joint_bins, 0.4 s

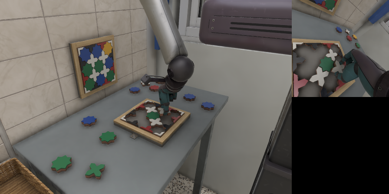R joints -2 89 6 122 35 -65 20, 321 -30 50, 0 0 -100, 71 -71 0, 15, tips 15 25 124, 15 66 126, 7 45 65, -10 42 58, -21 41 52. Torso joints 975. Base. Camera -7 540 449, 52 -71 -47, -81 -59 -1

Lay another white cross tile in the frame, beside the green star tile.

128 137 127 119 127 128 128 1 128 128 128 128 128 128 128 128 128 128 128 128 128 128 128 128 128 128 128
